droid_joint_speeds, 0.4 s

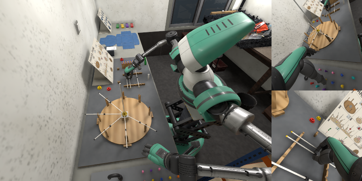R joints 87 101 -94 125 59 -41 38, 444 -394 34, 0 1 -100, 100 -1 0, 0, tips 15 36 125, 16 57 125, 6 44 75, -10 40 66, -21 39 60. L joints 66 113 -52 124 130 -58 -49, 379 349 177, 0 1 -100, -57 82 1, 96, tips 15 12 123, 21 -106 124, 4 -106 125, -12 -107 122, -28 -104 102. Torso joints 173. Base. Camera 494 516 826, -8 -68 -73, -99 14 -2

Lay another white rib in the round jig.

[0.01, 0.01, 0.02, 0.01, 0.02, -0.02, -0.01, 1.00, 0.003, 0.015, -0.006, 0.002, -0.015, -0.006, 0.000, 0.000, -0.006, 0.000, 0.000, -0.007, 0.001, 0.000, -0.006, 0.00, 0.00, 0.00, 0.00, 0.00, 0.00, 0.00, 0.00, 0.000, 0.000, 0.000, 0.000, 0.000, 0.000, 0.000, 0.000, 0.000, 0.000, 0.000, 0.000, 0.000, 0.000, 0.000, 0.000, 0.000, 0.000, 0.000]
